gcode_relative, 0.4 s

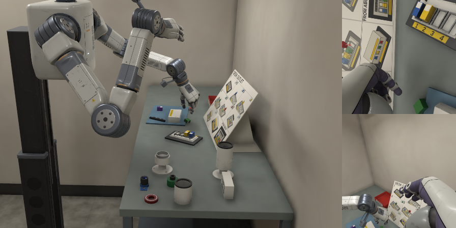R 405 -67 493, -20 75 -63, 84 46 28, 96, tips 15 -12 123, 21 106 124, 4 106 125, -13 107 122, -28 104 102. L 526 331 85, -1 44 -90, -73 61 31, 22, tips 15 -21 125, 15 -72 126, 6 -43 75, -10 -40 66, -21 -39 60. Base. Camera 447 -1429 700, 0 94 -34, 100 1 2

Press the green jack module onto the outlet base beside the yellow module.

T2 G91 G1 X0.3 Y2.9 Z-5.3 A0.4 B-0.1 C-0.8 S21.7
